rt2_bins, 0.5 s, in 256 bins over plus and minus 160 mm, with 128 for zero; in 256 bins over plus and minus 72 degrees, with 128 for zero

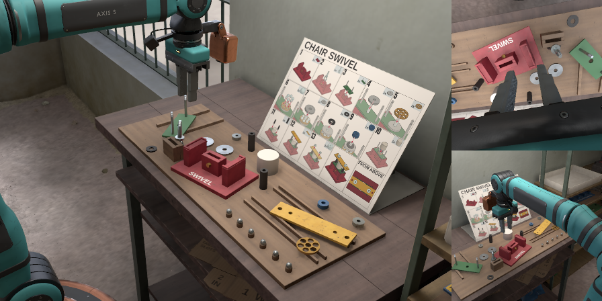R 496 -74 215, -4 0 -100, 7 100 0, 30. Camera -212 -989 757, 57 63 -52, 74 -67 0

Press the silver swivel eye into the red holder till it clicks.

0 145 168 81 128 130 123 201
